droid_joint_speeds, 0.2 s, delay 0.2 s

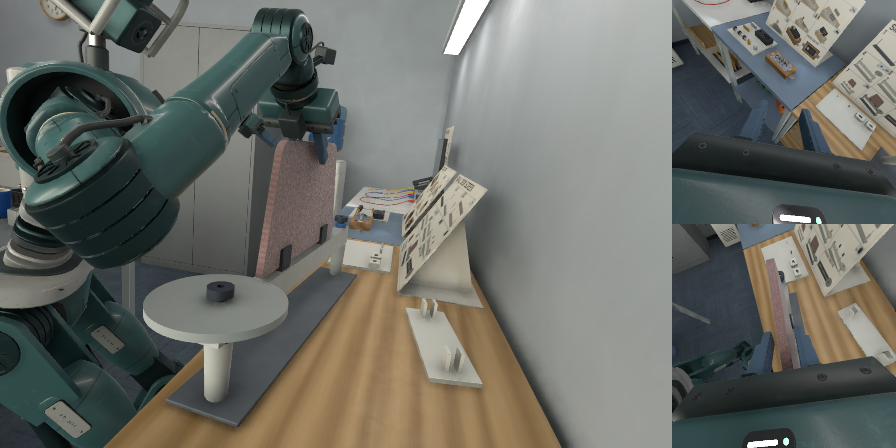R joints 56 72 -18 125 -73 82 -1, 391 -230 303, 41 57 -71, 81 -59 -1, 30. L joints 98 97 -74 129 -113 67 45, 443 424 291, 81 13 -57, 16 -99 1, 44. Torso joints 351. Base. Camera 210 -868 337, 34 91 -22, 94 -33 11

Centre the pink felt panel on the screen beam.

[0.37, -0.06, 0.04, -0.15, 0.19, 0.32, 0.09, 0.55, 0.00, 0.00, 0.00, 0.00, 0.00, 0.00, 0.00, 0.60, 0.000, 0.000, 0.000, 0.00]
